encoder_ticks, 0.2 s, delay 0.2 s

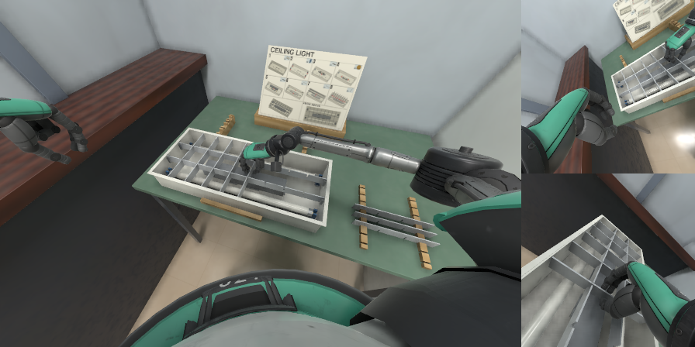R joints 54 44 -75 93 78 -37 -21, 490 -66 85, 6 12 -99, 50 86 13, 15, tips 15 32 124, 24 61 125, 6 61 125, -10 41 61, -22 39 56. L joints 13 66 12 126 75 -87 11, 408 309 340, 0 0 -100, -94 35 0, 18, tips 15 -30 124, 24 -63 125, 6 -64 125, -10 -40 66, -21 -40 59. Torso joints 363. Base. Head -12 51. Camera 86 -15 594, 60 -13 -79, -20 -98 1
2663,2554,1200,3110,2937,1627,1811,15,15,32,124,24,61,125,6,61,125,-10,41,61,-22,39,56,2195,2795,2183,3484,2898,1061,2177,18,15,-30,124,24,-63,125,6,-64,125,-10,-40,66,-21,-40,59,363,0,0,2048,1913,2628

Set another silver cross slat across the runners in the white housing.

2665,2556,1202,3114,2937,1624,1815,16,15,32,124,24,61,125,6,61,125,-10,40,66,-21,39,59,2195,2795,2184,3484,2898,1061,2177,18,15,-30,125,24,-63,125,6,-64,125,-10,-40,66,-21,-40,59,363,0,0,2048,1913,2628
